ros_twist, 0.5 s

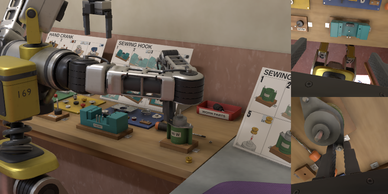R 378 -273 102, 0 0 -100, -98 19 0, 15. L 346 52 367, 0 0 -100, 0 -100 0, 110. Base. Camera -667 -1100 608, 71 64 -31, 67 -74 0

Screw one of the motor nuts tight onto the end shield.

right_twist: {linear: {x: 0.000, y: 0.003, z: 0.009}, angular: {x: 0.00, y: 0.00, z: 0.68}}
right_gripper: {position: 0.015}
left_twist: {linear: {x: 0.000, y: 0.000, z: 0.000}, angular: {x: 0.00, y: 0.00, z: 0.00}}
left_gripper: {position: 0.110}
cmd_vel: {linear: {x: 0.000, y: 0.000}, angular: {z: 0.000}}
